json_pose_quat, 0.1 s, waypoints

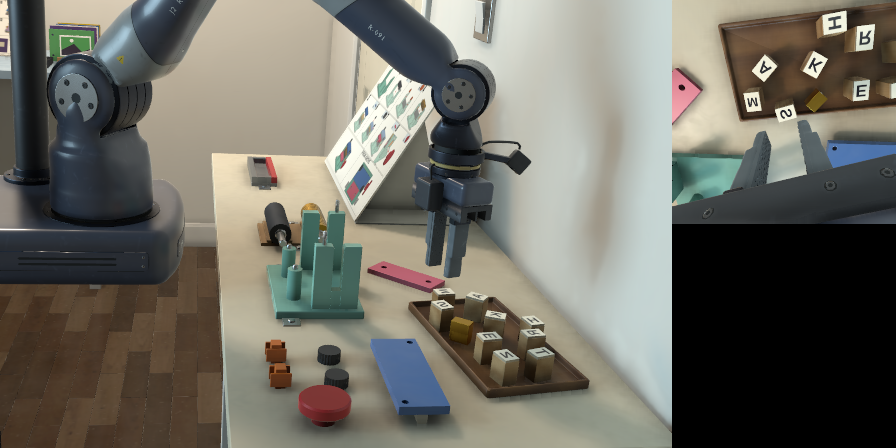R 509 -226 98, 0 0 -100, 31 -95 0, 32. Base. Camera 178 -1232 490, 17 93 -32, 98 -16 7
{"arm": {"position": [0.509, -0.226, 0.098], "rotation": [0.001, -0.987, -0.159, 0.001], "gripper": 0.032}, "base": [0.000, 0.000, 0.000]}

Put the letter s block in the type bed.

{"base": [0.000, 0.001, 0.000]}
